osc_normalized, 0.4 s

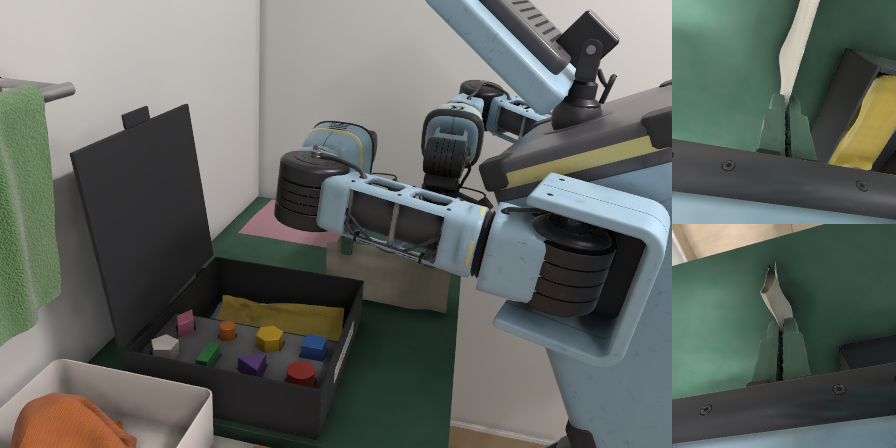R 334 -65 118, 0 1 -100, -30 95 1, 2. L 491 -16 116, 0 0 -100, -31 95 0, 2. Base. Camera -6 925 629, 45 -80 -40, -86 -51 6

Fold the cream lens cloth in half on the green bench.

[0.029, -0.085, -0.051, -0.001, 0.012, 0.013, 0.91, 0.025, -0.084, -0.050, 0.001, 0.001, 0.015, 1.00, 0.000, 0.000, 0.000]
